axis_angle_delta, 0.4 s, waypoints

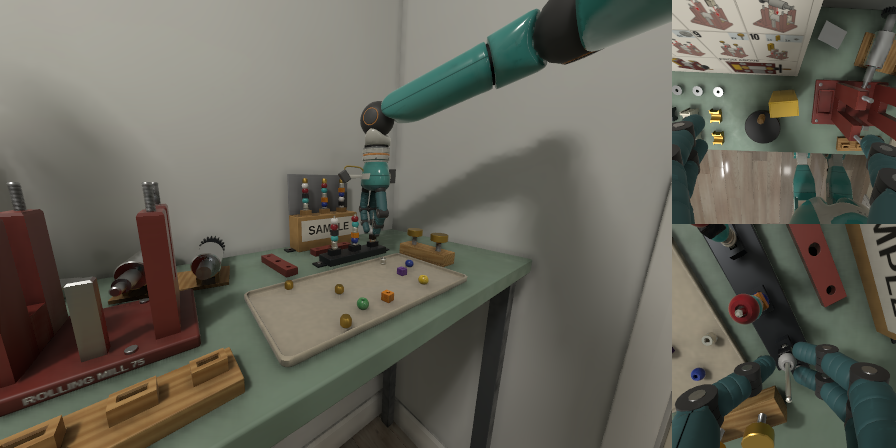R 542 -413 842, 0 0 -100, 93 -37 0, 14, tips 0 -16 146, 12 15 147, -12 15 147. L 509 225 1079, 0 0 -100, 0 -100 0, 126, tips 0 75 145, 12 -74 147, -12 -74 147. Base. Head -34 10. Camera 170 -52 945, 81 -55 -18, -56 -83 0

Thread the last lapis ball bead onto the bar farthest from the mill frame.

right position: 0.0 0.0 5.3; gripper: 1.4; thumb: 0.0 0.0 0.0; index: 0.0 -0.1 0.0; middle: 0.0 0.0 0.0
left position: 0.0 0.0 0.0
